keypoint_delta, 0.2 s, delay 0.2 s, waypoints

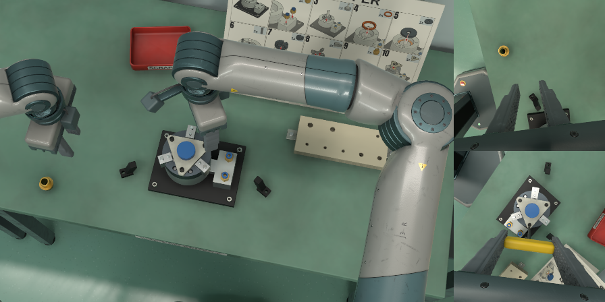R -34 1098 423, 0 100 0, -33 0 94, 79. L -297 1169 415, 0 100 0, 20 0 98, 36. Base. Camera 1328, 1 95 32, 100 -1 0

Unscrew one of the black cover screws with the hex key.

R498512499498501511502500491 L502500500498500500498500500 B500500500
